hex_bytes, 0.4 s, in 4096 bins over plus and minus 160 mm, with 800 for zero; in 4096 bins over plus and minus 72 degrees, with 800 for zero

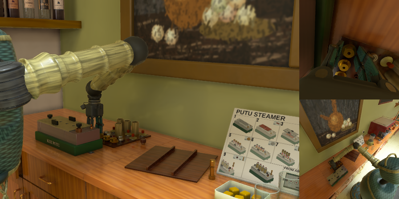R -288 493 1688, -1 100 0, 68 1 74, 42. Base. Camera 536, 0 19 98, 100 -1 0

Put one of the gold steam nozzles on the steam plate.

7FF802806800800800CDD800800800
